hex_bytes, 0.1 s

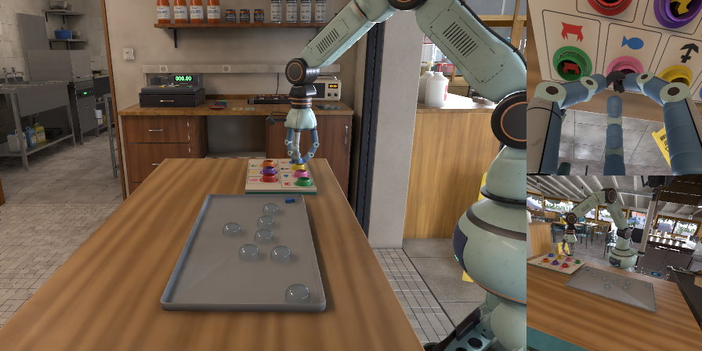R 107 307 1171, -1 100 -1, 34 1 94, 20, tips 0 -18 146, 16 10 147, -15 9 146. Base. Camera 389, 0 30 96, 100 1 0

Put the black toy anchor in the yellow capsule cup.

85E8C180A7F68079FEDF0800800800800800800800800800800800800
